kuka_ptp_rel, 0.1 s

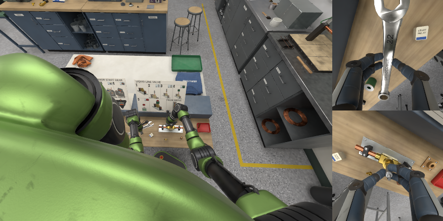R joints -42 21 58 38 -91 71, 393 149 909, 1 0 -100, 84 -55 1, 4, tips 0 -11 144, 12 8 145, -12 11 146. L joints 44 -18 97 5 -110 10, 240 371 874, 9 13 -99, -58 -80 -16, 17, tips 0 17 145, 12 -17 146, -12 -16 146. Torso joints 832. Base. Head 29 63. Camera 87 32 1818, 40 22 -89, 48 -88 0

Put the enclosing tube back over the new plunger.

R: PTP_REL {A1 -0.53, A2 -2.31, A3 3.17, A4 -1.23, A5 7.28, A6 10.72}
R: GRIP(0.0)
L: GRIP(1.8)
